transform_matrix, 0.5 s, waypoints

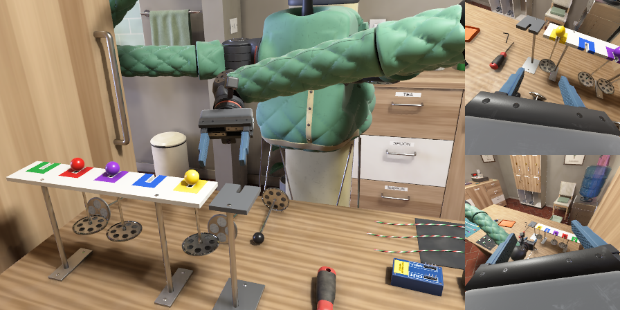R 538 -203 565, 80 54 -26, 59 -77 22, 110. L 740 41 186, 83 31 -46, 33 -94 -4, 70. Camera 1350 398 495, -81 -44 -39, -46 89 -5
right matrix: 0.083 0.593 0.801 0.538 0.334 -0.774 0.538 -0.203 0.939 0.223 -0.263 0.565; gripper: 0.110
left matrix: 0.447 0.330 0.832 0.740 0.123 -0.943 0.308 0.041 0.886 -0.035 -0.462 0.186; gripper: 0.070

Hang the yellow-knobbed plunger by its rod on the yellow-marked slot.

right matrix: 0.083 0.593 0.801 0.538 0.335 -0.773 0.538 -0.203 0.938 0.224 -0.263 0.565
left matrix: 0.456 0.328 0.828 0.737 0.121 -0.944 0.307 0.041 0.882 -0.040 -0.470 0.189
